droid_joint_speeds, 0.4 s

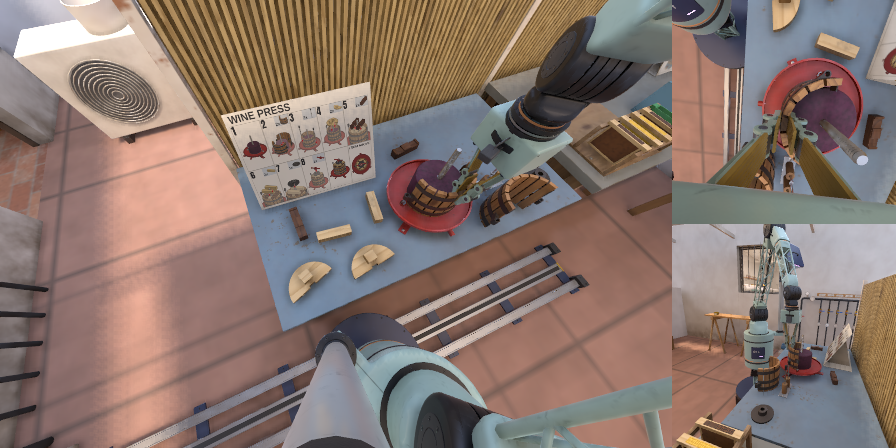R joints -27 20 133 1 26 -132, 493 237 920, 0 1 -100, 38 92 1, 12. Torso joints 37. Base. Head 45 66. Camera 23 252 1443, 29 29 -91, 70 -71 0

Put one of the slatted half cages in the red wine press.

[0.00, 0.01, 0.00, -0.01, 0.00, 0.01, 0.82, 0.000, 0.000, 0.000, 0.000, 0.00, 0.00]
